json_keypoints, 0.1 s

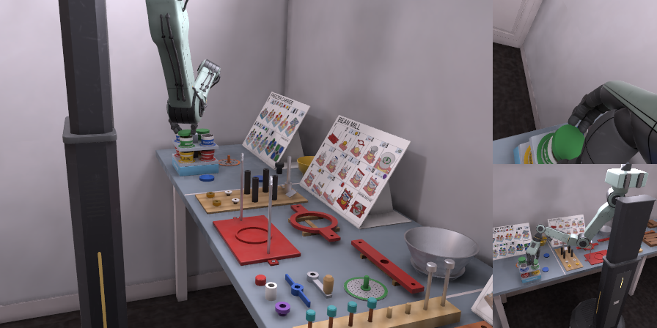R 238 553 181, 9 3 -100, -68 73 -4, 53, tips 19 19 149, 30 91 150, 8 91 150, -13 49 72. Base. Camera -120 -1259 600, 31 91 -29, 95 -32 2
{"arm": {"points": [226.5, 548.9, 300.8, 262.3, 526.0, 182.8, 212.9, 579.1, 179.9], "thumb": [19.4, 19.4, 148.7], "index": [30.5, 91.4, 149.8], "middle": [8.2, 91.0, 149.8], "ring": [-13.5, 49.5, 72.1]}, "base": [0.0, 0.0, 0.000]}

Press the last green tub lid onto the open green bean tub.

{"arm": {"points": [238.0, 551.6, 316.1, 260.2, 531.7, 196.3, 220.8, 573.9, 195.9], "thumb": [19.6, 24.6, 148.2], "index": [30.5, 88.8, 149.6], "middle": [8.2, 88.9, 149.8], "ring": [-13.5, 49.5, 72.0]}}
